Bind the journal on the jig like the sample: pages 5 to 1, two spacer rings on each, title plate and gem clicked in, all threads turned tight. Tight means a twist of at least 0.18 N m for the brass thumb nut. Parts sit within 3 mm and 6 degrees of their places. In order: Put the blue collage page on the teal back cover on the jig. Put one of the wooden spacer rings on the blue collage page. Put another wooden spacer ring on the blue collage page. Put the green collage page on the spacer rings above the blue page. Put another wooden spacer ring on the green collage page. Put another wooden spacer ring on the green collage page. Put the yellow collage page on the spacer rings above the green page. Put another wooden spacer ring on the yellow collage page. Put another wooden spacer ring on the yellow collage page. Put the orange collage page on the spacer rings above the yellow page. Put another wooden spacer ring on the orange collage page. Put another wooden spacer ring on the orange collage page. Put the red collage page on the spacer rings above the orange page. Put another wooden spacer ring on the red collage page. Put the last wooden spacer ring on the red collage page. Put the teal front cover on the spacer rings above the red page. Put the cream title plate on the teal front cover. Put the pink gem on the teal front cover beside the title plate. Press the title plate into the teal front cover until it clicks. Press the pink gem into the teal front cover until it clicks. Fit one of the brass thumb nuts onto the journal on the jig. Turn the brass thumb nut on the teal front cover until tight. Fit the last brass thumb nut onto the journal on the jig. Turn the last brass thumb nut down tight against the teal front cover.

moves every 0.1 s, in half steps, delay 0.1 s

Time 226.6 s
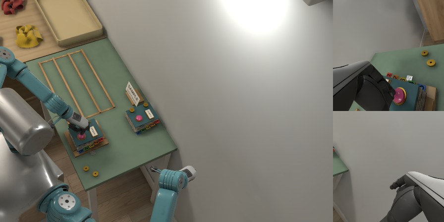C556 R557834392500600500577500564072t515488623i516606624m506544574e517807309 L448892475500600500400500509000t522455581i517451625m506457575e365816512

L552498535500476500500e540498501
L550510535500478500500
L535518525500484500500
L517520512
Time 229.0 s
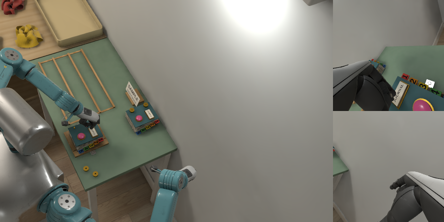C556 R557834392500600500577500564072t515488623i516606624m506544574e517807309 L459891483500600500400500492000t521456580i518455624m506457574e373817511

L467494478i500498501e478496501
L453494470
L452496468
L461504475
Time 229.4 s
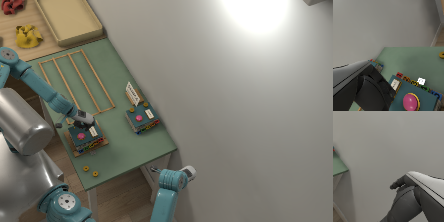C556 R557834392500600501577500564072t515488623i516606624m506544574e517807309 L452890478500600500400500492000t521456580i518453624m506457574e369817512

L474510483
L487516490
L496518498
L500520500
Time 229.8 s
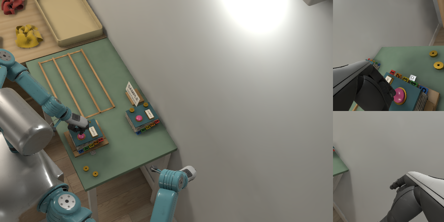C556 R557834392500600500577500564072t515488623i516606624m506544574e517807309 L447892475500600500400500492000t521456580i518453624m506457574e365819511

L500520500
L500518500
L498522500i499498501
L496526501i499496501
